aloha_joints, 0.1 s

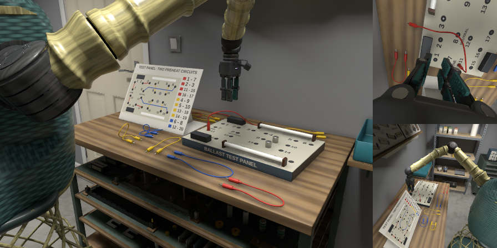R joints 124 22 41 88 -52 -63 -47, 834 -122 163, 0 -1 -100, -100 0 0, 26. Torso joints 637. Base. Camera -119 -817 441, 67 67 -33, 70 -71 -2
[2.168, 0.378, 0.716, 1.530, -0.915, -1.092, -0.828, 0.23, 0.637, 0.000, 0.000, 0.000]

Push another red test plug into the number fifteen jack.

[2.127, 0.401, 0.711, 1.412, -0.836, -1.052, -0.725, 0.23, 0.637, 0.000, 0.000, 0.000]
